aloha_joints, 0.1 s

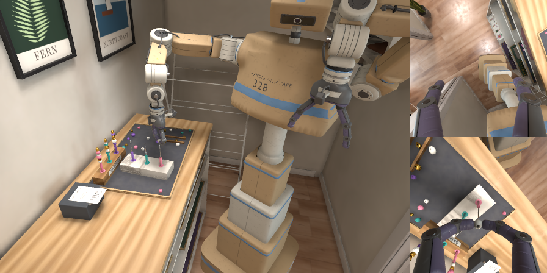R joints 101 46 -118 99 -69 4 70, 391 -353 179, 1 0 -100, 32 95 0, 11, tips 0 -15 130, 0 12 130. L joints 144 29 -112 108 -84 46 -108, 333 237 456, 0 0 -100, 0 -100 0, 126, tips 0 75 146, 0 -74 147. Torso joints 671. Base. Camera 978 363 806, -66 -52 -54, -64 77 4
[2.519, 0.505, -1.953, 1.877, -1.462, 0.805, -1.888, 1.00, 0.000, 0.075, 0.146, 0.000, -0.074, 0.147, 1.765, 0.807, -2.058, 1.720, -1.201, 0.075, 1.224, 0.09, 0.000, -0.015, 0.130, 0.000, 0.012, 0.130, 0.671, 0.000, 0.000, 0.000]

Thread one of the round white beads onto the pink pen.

[2.520, 0.505, -1.953, 1.877, -1.462, 0.805, -1.888, 1.00, 0.000, 0.075, 0.146, 0.000, -0.074, 0.147, 1.756, 0.809, -2.060, 1.719, -1.194, 0.068, 1.221, 0.00, 0.000, -0.013, 0.129, 0.000, 0.009, 0.129, 0.671, 0.000, 0.000, 0.000]
